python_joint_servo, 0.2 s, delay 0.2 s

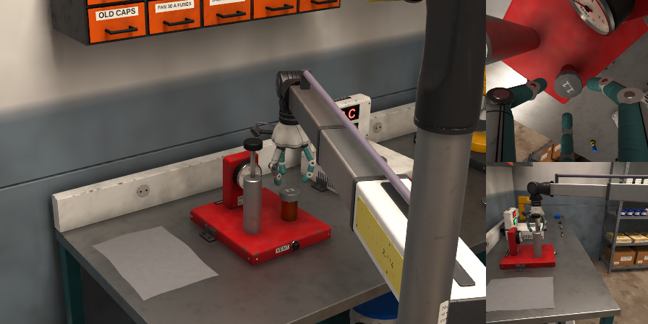R joints 25 242 274 0 -91 53, 912 -406 165, -1 1 -100, 21 -98 -1, 66, tips 0 -41 146, 36 20 147, -36 21 147. Torso joints 791. Camera -492 717 978, 75 -52 -40, -57 -82 1
arm.servo_j([0.442, 0.242, 0.274, 0.006, -1.583, 0.918])
arm.gripper.move(0.066)
arm.move_thumb(0.000, -0.041, 0.146)
arm.move_index(0.036, 0.020, 0.147)
arm.move_middle(-0.036, 0.021, 0.147)
torso.move(0.791)

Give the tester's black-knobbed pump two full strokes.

arm.move_thumb(0.000, -0.040, 0.147)
arm.move_index(0.036, 0.019, 0.147)
arm.move_middle(-0.036, 0.021, 0.146)
torso.move(0.839)
